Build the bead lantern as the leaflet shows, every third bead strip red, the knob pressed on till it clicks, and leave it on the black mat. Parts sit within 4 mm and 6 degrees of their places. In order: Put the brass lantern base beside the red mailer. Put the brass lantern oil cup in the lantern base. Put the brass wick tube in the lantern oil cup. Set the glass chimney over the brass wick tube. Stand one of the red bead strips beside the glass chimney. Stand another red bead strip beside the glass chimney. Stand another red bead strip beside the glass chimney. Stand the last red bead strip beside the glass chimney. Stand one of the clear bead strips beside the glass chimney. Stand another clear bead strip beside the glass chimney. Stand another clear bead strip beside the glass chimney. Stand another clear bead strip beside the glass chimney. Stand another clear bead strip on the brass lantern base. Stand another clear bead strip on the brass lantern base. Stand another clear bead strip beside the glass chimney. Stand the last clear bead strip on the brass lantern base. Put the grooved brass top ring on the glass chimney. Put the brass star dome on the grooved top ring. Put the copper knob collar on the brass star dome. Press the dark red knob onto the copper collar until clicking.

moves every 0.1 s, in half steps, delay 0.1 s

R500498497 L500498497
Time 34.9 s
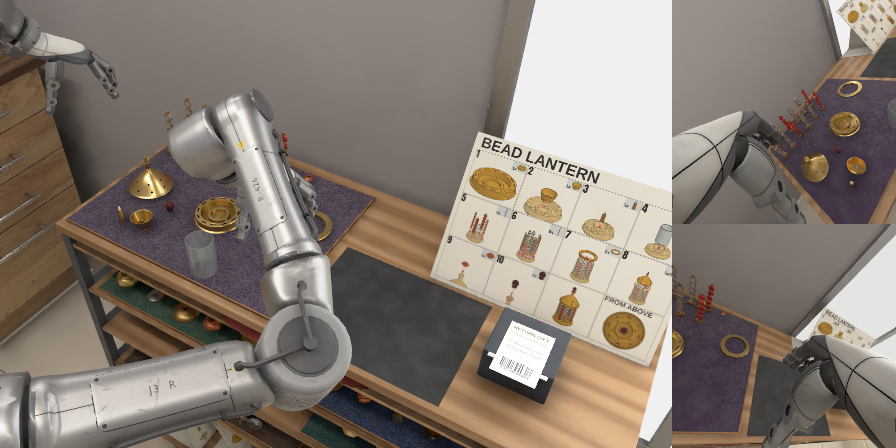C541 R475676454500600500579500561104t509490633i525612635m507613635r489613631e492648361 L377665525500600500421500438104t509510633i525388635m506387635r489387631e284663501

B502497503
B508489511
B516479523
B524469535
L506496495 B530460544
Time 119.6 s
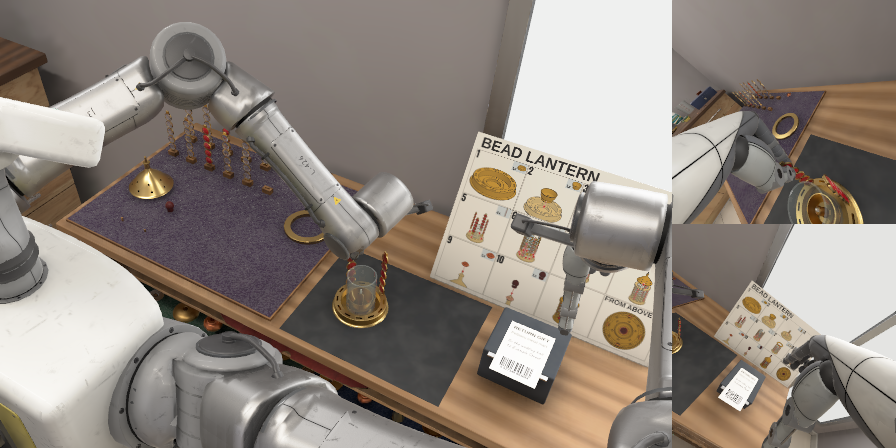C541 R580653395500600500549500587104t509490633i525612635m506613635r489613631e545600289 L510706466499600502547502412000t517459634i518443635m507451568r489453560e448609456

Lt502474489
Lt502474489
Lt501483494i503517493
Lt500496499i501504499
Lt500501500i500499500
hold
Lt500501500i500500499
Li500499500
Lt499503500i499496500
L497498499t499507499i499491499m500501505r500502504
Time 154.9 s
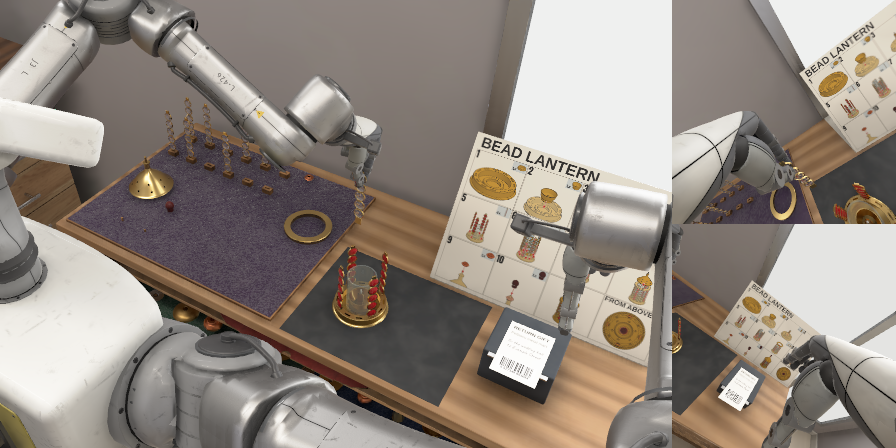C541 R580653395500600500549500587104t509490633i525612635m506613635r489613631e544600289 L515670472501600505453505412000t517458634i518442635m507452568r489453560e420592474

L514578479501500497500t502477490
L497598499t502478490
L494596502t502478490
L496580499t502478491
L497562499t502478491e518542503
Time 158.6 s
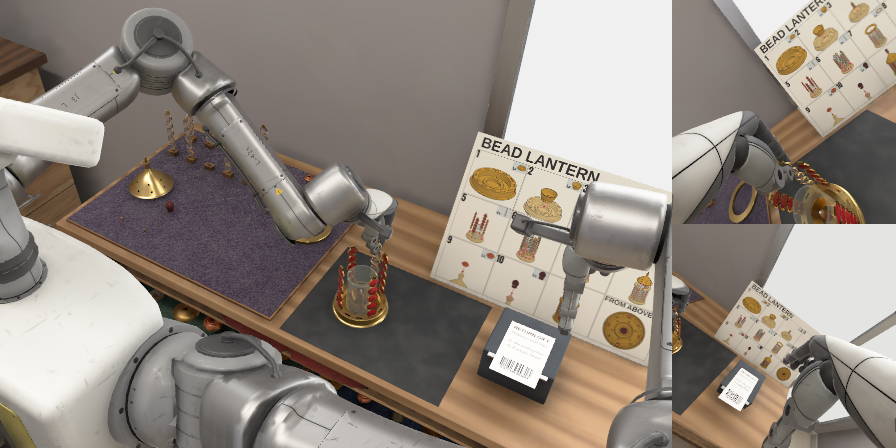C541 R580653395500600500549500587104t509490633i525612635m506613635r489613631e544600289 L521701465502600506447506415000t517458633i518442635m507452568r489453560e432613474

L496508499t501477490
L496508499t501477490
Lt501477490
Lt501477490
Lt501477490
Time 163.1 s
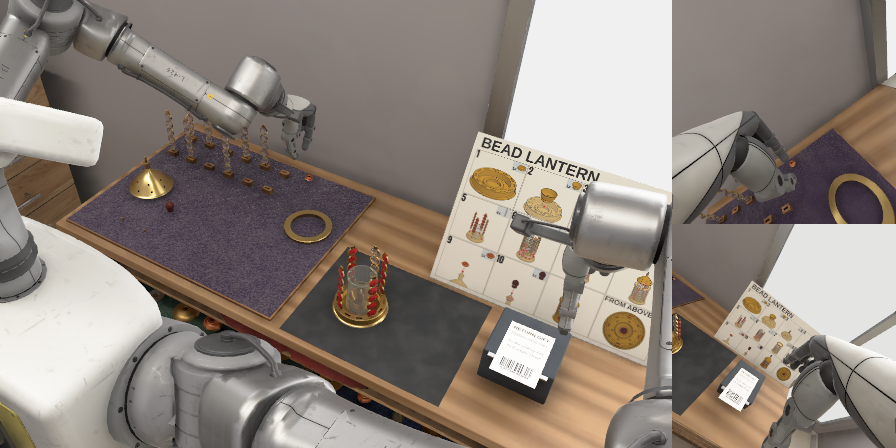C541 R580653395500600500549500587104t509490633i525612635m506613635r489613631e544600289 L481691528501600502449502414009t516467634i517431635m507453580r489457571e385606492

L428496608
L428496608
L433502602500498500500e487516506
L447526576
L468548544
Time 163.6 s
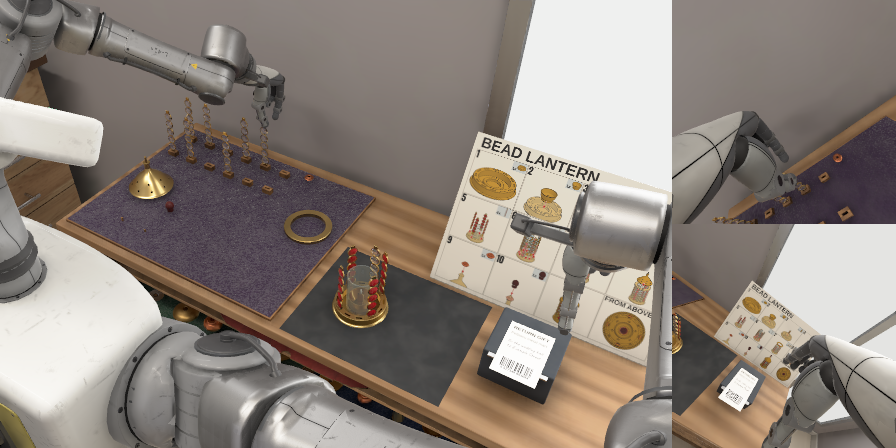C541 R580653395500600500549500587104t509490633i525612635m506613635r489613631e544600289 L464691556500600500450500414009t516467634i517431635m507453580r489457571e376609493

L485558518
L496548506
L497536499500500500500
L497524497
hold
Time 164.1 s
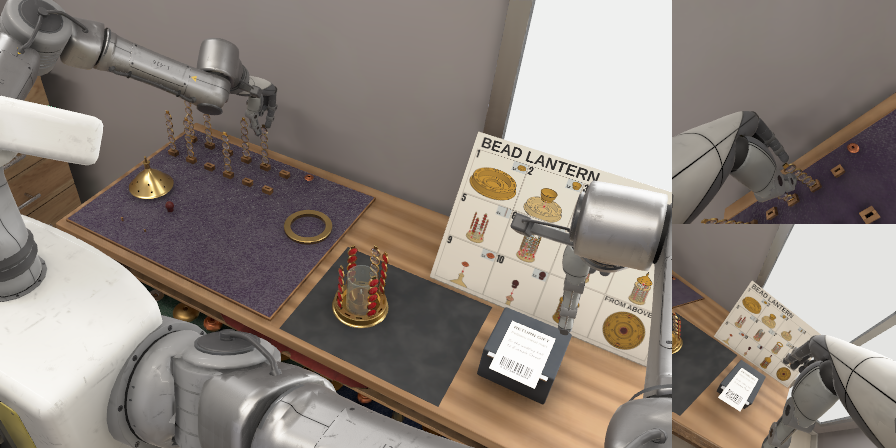C541 R580653395500600500549500587104t509490633i525612635m506613635r489613631e544600289 L460703562500600500450500413009t516467634i517431635m507453580r489457571e377617495

hold
L499498498
hold
hold
hold
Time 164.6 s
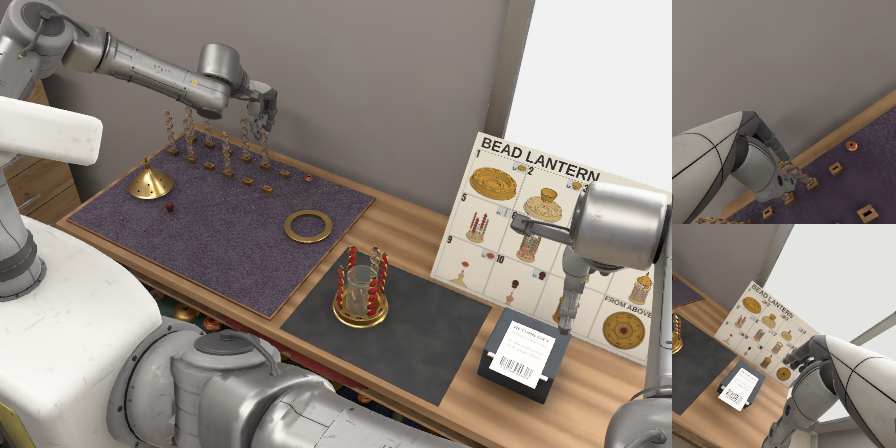C541 R580653395500600500549500587104t509490633i525612635m506613635r489613631e544600289 L460705562500600500450500413009t516467634i517431635m507453580r489457571e377619496

Li500502500
Lt500497501i500505500
hold
Lt500496500i500505500
Lt501495500i501505500
Lt501495500i501505500
Lt501496500i501505500
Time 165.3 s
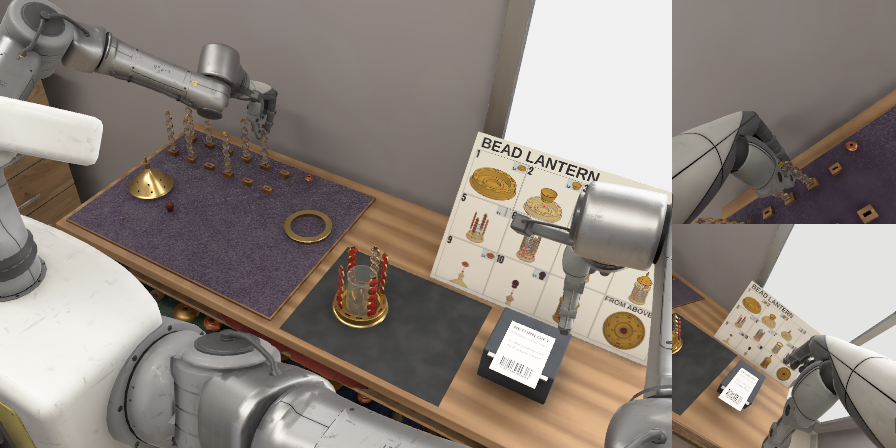C541 R580653395500600500549500587104t509490633i525612635m506613635r489613631e544600289 L460705562500600500450500413002t516463634i517438636m507453580r489457571e377619496

Lt501495500i501505500
Lt500498499i500502499
Lt501489496i501511495m500500499r500500499
Lt502480492i503519491m500500496r500500497
Lt503474489i505524488
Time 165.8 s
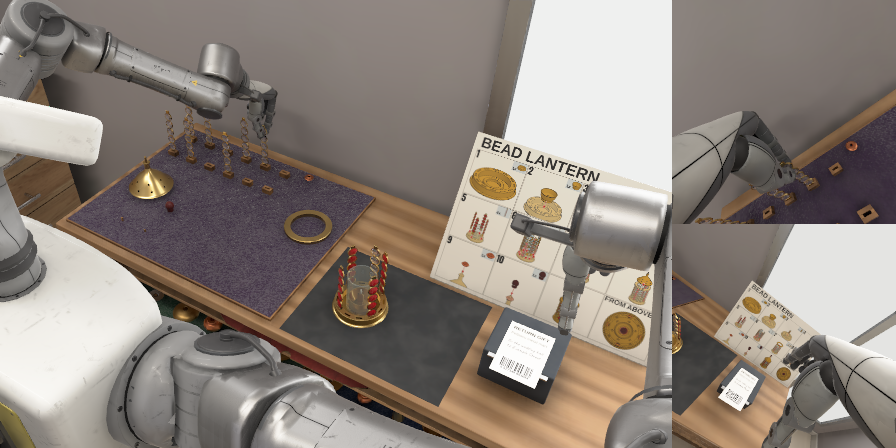C541 R580653395500600500549500587104t509490633i525612635m506613635r489613631e544600289 L460704562500600500450500413000t517460634i518442635m507453580r489457571e377619496

L497494499t503475490m500500497r500500497
L497484499t502476490m500500497r500500497
L497472499t502476490m500500497r500500497e507482496
L497464499t502476490m500500497r500500497
L497466499t502476490m500500497r500499497
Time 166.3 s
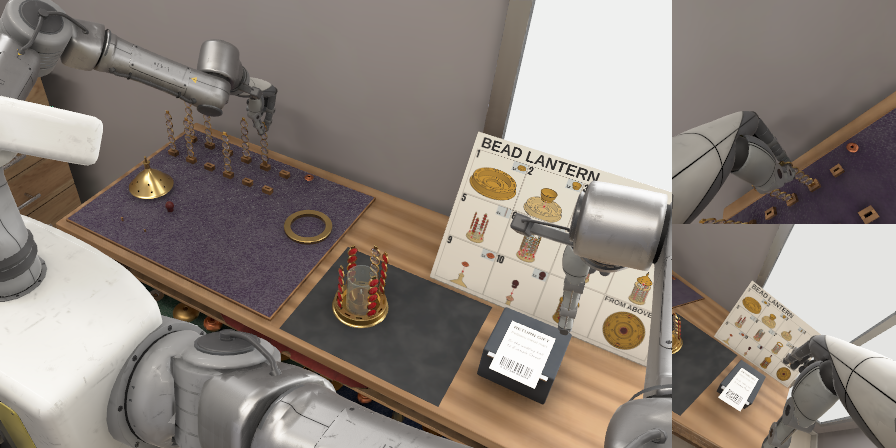C541 R580653395500600500549500587104t509490633i525612635m506613635r489613631e544600289 L460702562500600500450500413000t517458634i518442635m507452574r489456566e377617495

L497476499t502476490m500500497r500499497
Lt502476490m500500497r500499497
Lt502476490m500500497r500499498
Lt502476490m500499497
Lt502476490r500498499
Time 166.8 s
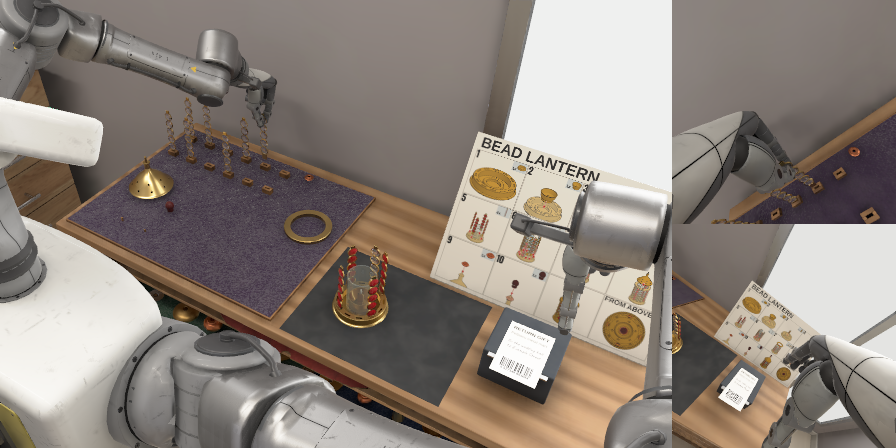C541 R580653395500600500549500587104t509490633i525612635m506613635r489613631e544600289 L460697562500600500450500413000t517458634i518442635m507452568r489455561e377614495

Lt502476490
L495498497t502476490
Lt502476490
Lt502476490
Lt502476490
Lt502476490
Lt502476490
L504496486500504500500t502476490
L515490468500508500500t502476490
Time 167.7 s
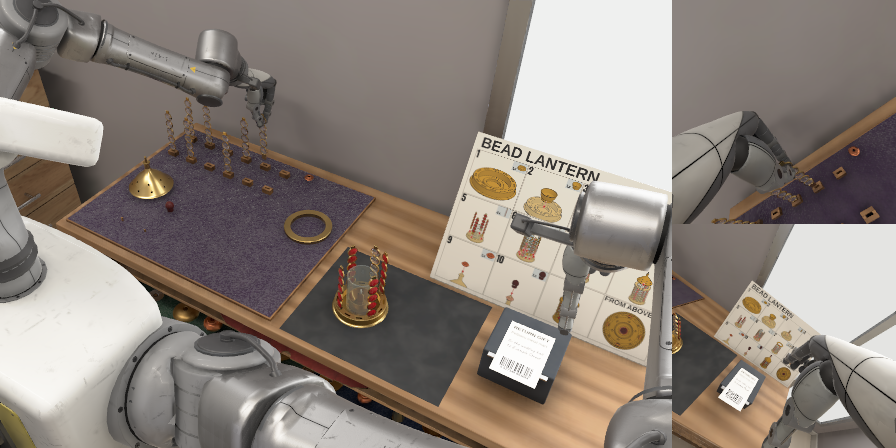C541 R580653395500600500549500587104t509490633i525612635m506613635r489613631e544600289 L460697562500600500450500413000t517458634i518442635m507451568r489453560e376614495

L532480443502516499500t502476490
L547472419502524499500t502476490e504474492
L560466400500530500500t502476490e511468490
L564464393500532500500t502476490e518468490
L565466390499532498500t502476490e522472491
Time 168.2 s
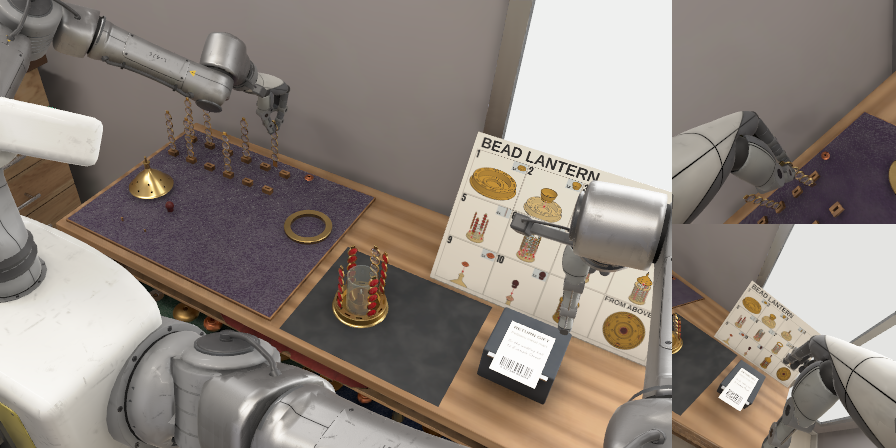C541 R580653395500600500549500587104t509490633i525612635m506613635r489613631e544600289 L470692547500600501437501422000t517458634i518442635m507451568r489453560e376609493

L565464390499532498500t502476490
L565464390497532499500t502476490
L564464388498534501500t502476490
L564466388500534500500t502476490e546472485
L565464390499532498500t502476490e549470482
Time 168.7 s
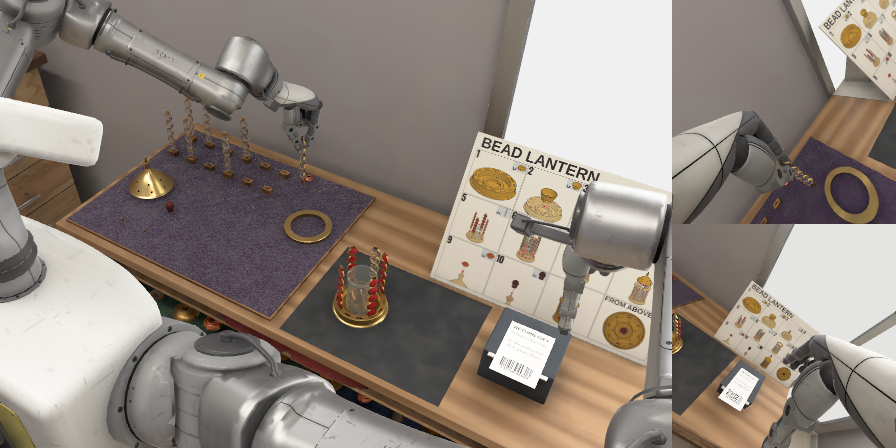C541 R580653395500600500549500587104t509490633i525612635m506613635r489613631e544600289 L487684519501600501418501443000t517458634i518442635m507451568r489453560e382602491

L565464390497532499500t501476490e552470479
L563464391497532499500t501476490e556474477
L564462393499532498500t501476490e557474475
L563462391499532498500t501476490
L565466390499532498500t501476490
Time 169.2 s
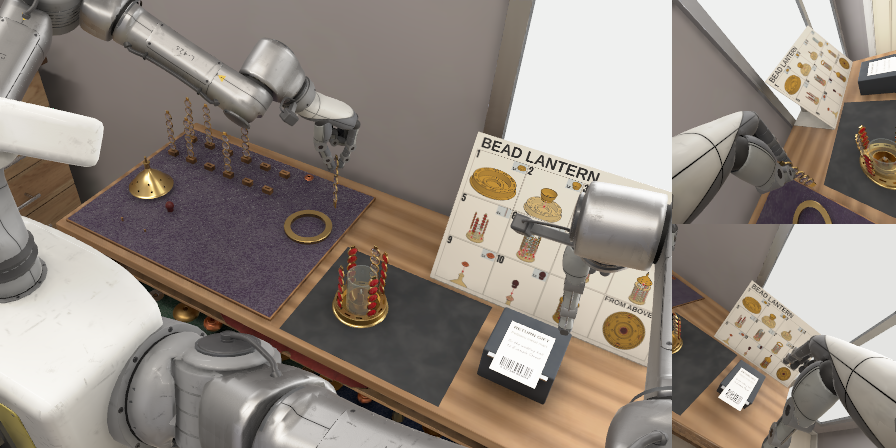C541 R580653395500600500549500587104t509490633i525612635m506613635r489613631e544600289 L504675491502600501405502469000t517458634i518442635m507451568r489453560e395594485

L565470390499532498500t501476490
L565478390499532498500t501476490e573490465
L565488390499532498500t501476490e577496464
L551518412499526498500t501476490e568516476
L530560444499518498500t501476490
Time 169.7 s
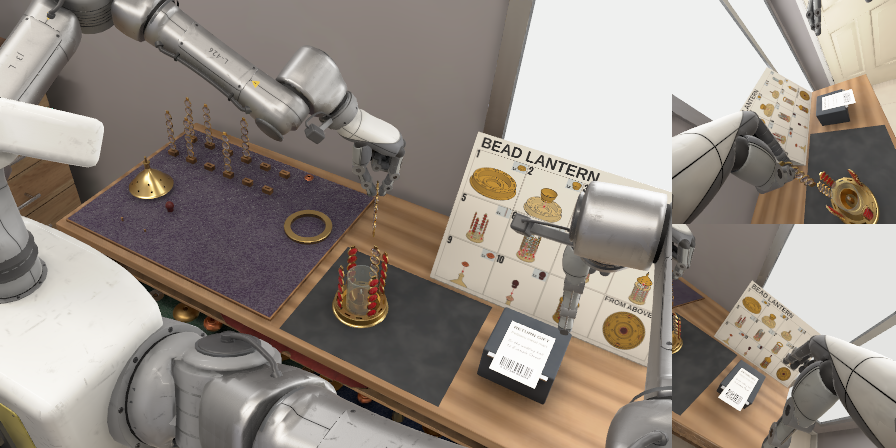C541 R580653395500600500549500587104t509490633i525612635m506613635r489613631e544600289 L522669463503600500400503497000t517458634i518442635m507451568r489453560e412590477

L511590475t501476490
L500602494t501476490
L496594499t501476489
L496580499t501476489
L497558499t501476490
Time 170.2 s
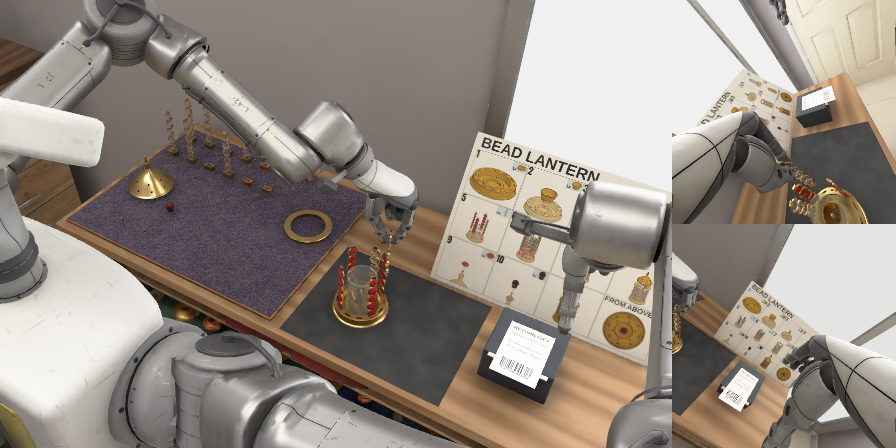C541 R580653395500600500549500587104t509490633i525612635m506613635r489613631e545600289 L526689455503600500400503505000t517458634i518442635m507451568r489453560e420605480

L497542499t501476490
L497528499t501476490e509524501
L496520501t501476490e506514500
L496510499t501476490e506506498
Lt501476490e504506499
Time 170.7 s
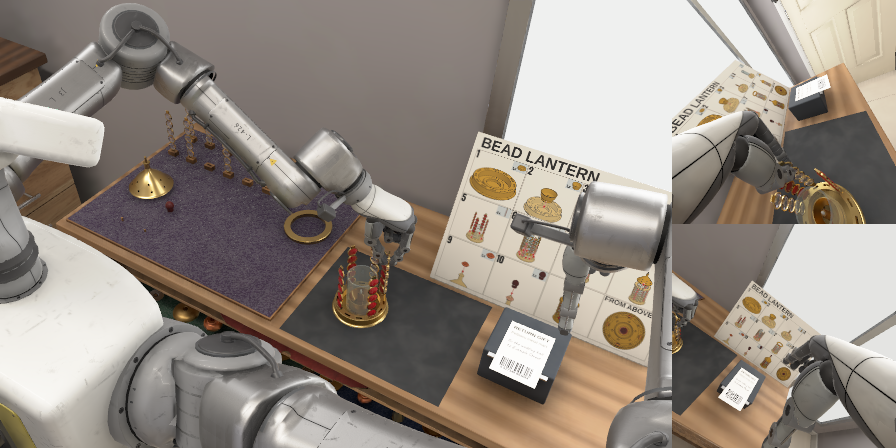C541 R580653395500600500549500587104t509490633i525612635m506613635r489613631e544600289 L526700455503600500400503505000t517458634i518442635m507451568r489453560e421615482

Lt501476490
Lt501476490
Lt501476490
Lt501476490
Lt501476490
Lt501476490
Lt501476490
Lt501476490
Lt501476490
L497500499t501476490
L496502501t501476490
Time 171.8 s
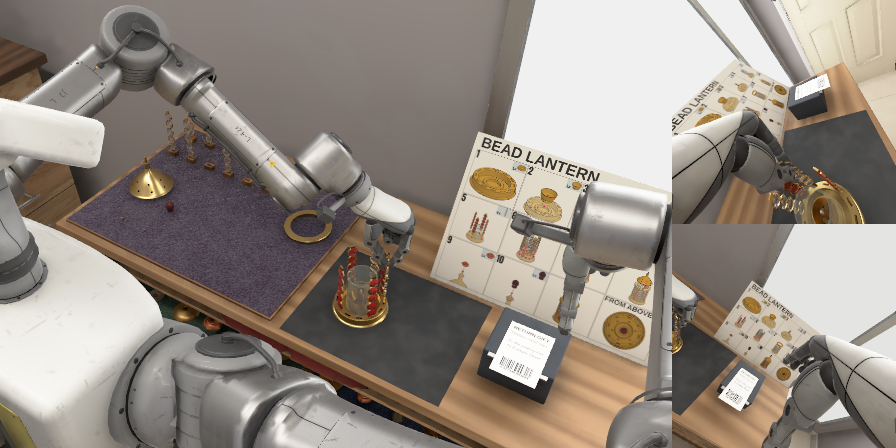C541 R580653395500600500549500587104t509490633i525612635m506613635r489613631e544601289 L526701455503600500400503505000t517458634i518442635m507451568r489453560e421616482

L496504501t501476490
L496504499t501476490
L497506499t501476490
L497506499t500476490
L497506499t500476490
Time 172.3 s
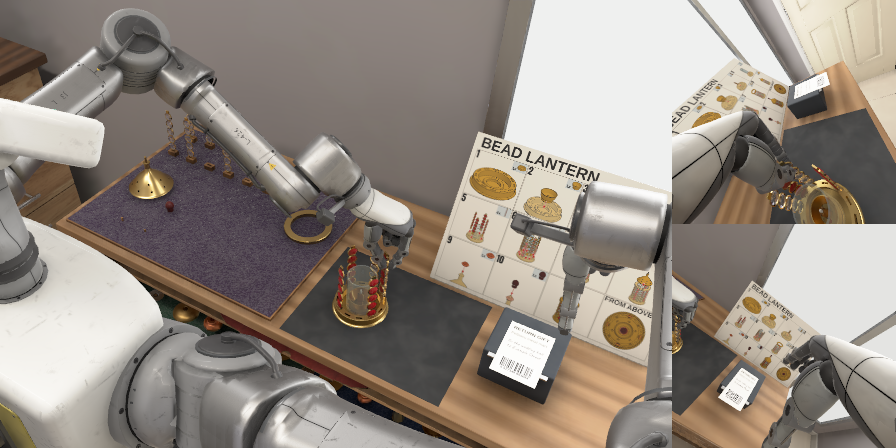C541 R580653395500600500549500587104t509490633i525612635m506613635r489613631e544601289 L526703456503600499400503505000t517458634i518442635m507451568r489453560e421617482

Lt500476490
Lt500476490
Lt500476490
Lt500476490
L497502499t500476490
L497510499t500476490
L497512499t500476490
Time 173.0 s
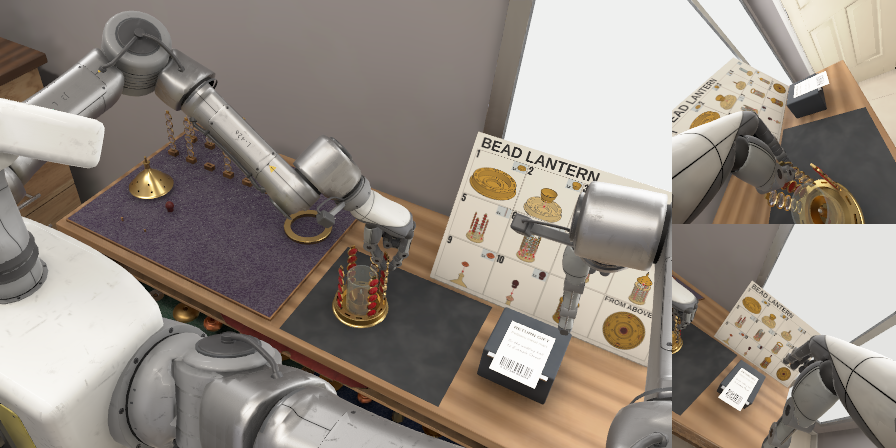C541 R580653395500600500549500587104t509490633i525612635m506613635r489613631e544601289 L526704455503600500400503505000t517458634i518442635m507451568r489453560e421618483

L496510499t500476490
L496506499t500476490
Lt500476490
L497500499t500476490
Lt500476490
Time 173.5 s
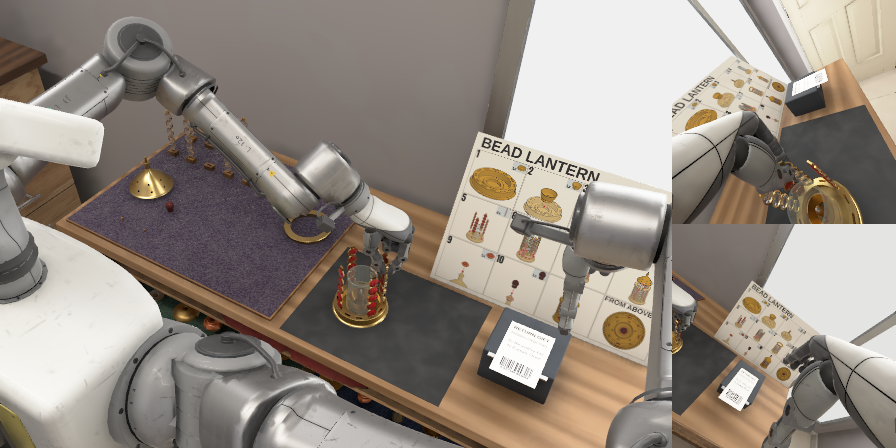C541 R580653395500600500549500587104t509490633i525612635m506613635r489613631e544601289 L526706455503600499400503505000t517458634i518442635m507451568r489453560e421621483

Lt500477491i504522490
Lt500489496i502511496
Lt500501500i499500500
Li499500500
Li500499500
Lt500500499
Lt500501499i500499499
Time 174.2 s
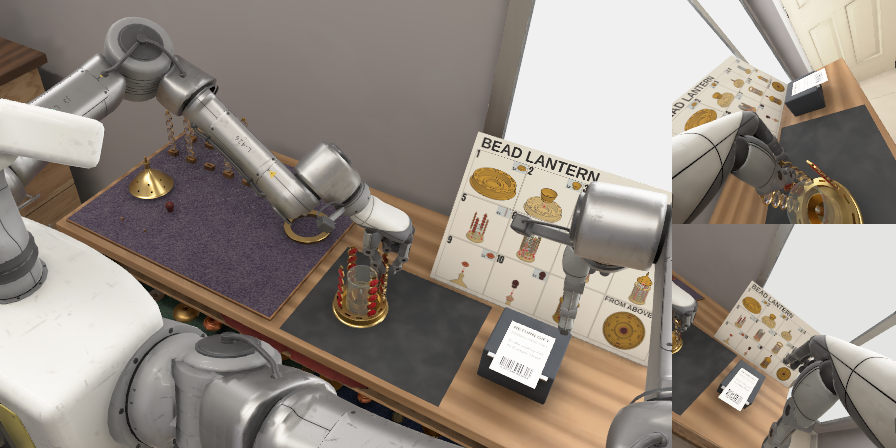C541 R580653395500600500549500587104t509490633i525612635m506613635r489613631e544601289 L526706455503600500400503505000t517461634i517440635m507451567r489453560e421621483

Lt499505500i499494499m500500501r500501501
Lt499508500i499490499m500501505r500502505
Lt499506501i499492501m500501504r500501506
Lm499501508r500501506
L497484499t500500501m500500503r500501505
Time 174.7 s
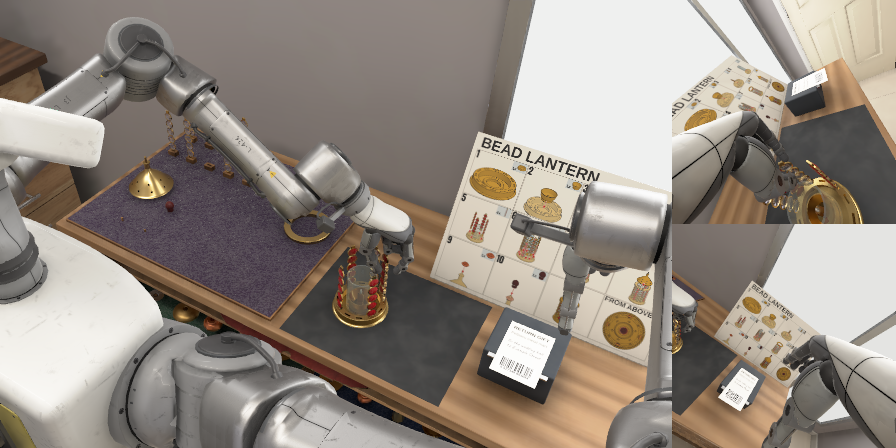C541 R580653395500600500549500587104t509490633i525612635m506613635r489613631e544601289 L526706455503600500400503505010t516468634i517431635m507452572r489455566e421621483

L497464499t500499500m500500502r500502505
L490440508500498500500m500500502
L476426523501494502500
L453436549501484502500
L430466574500476500500m500500502e429474528
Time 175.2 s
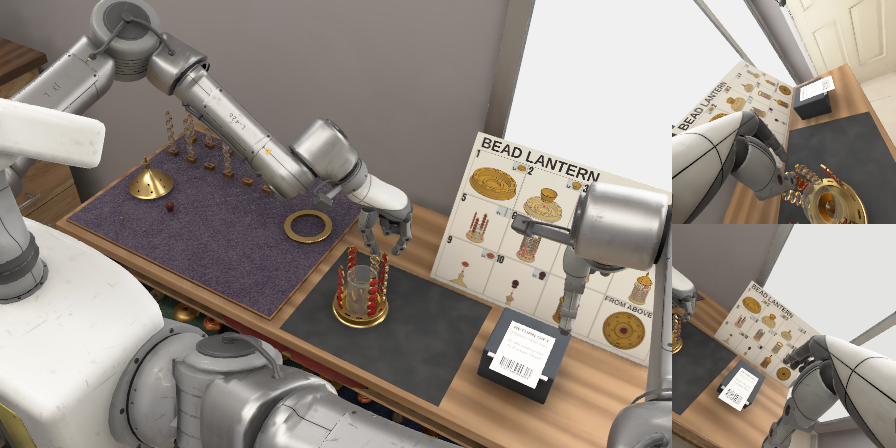C541 R580653394500600500549500587104t509490633i525612635m506613635r489613631e544601289 L524694459503600500400503502009t516467634i517431636m507453577r489457571e418612482

L413490594500470500500m500500502e415496536
L409498600501468502500m500500502e414500533
L410500597499468503500m500500502e416500526
L412498596499468503500e418500521
L412498596501468502500e419500516
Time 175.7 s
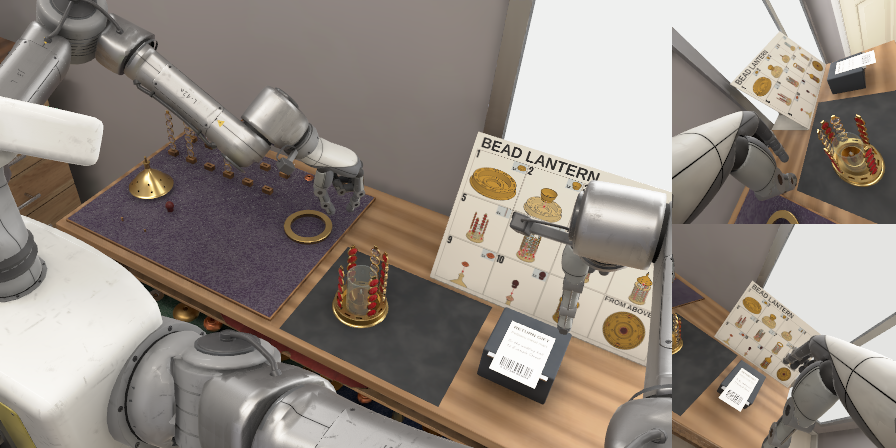C541 R580653395500600500549500587104t509490633i525612635m506613635r489613631e544600289 L502692483503600500403503475009t516467634i517431636m507453579r489457571e396609490

L412498596501470502500e423498510
L410498597501468502500e424496506
L410496597501468502500e432500504
L412496596501468502500e433500501
L412498598500468500500e439500499
